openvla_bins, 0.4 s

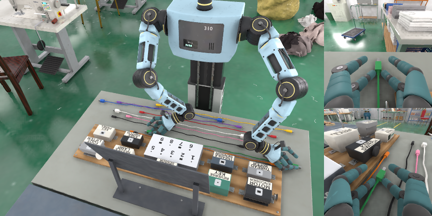R -56 121 1389, -86 46 22, -19 -69 70, 44, tips 19 -30 131, 19 30 131, -19 16 131, -19 -14 130. L 603 254 1186, 88 47 3, -34 68 -65, 44, tips 19 30 131, 19 -30 131, -19 -12 131, -19 15 132. Base. Camera 1085, -7 -71 -70

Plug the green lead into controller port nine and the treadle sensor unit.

129 127 129 128 128 128 100 128 128 128 128 128 128 128 126 128 128 124 130 128 128 128 128 128 128 100 128 128 128 128 128 128 128 128 128 128 128 128 128 128 128
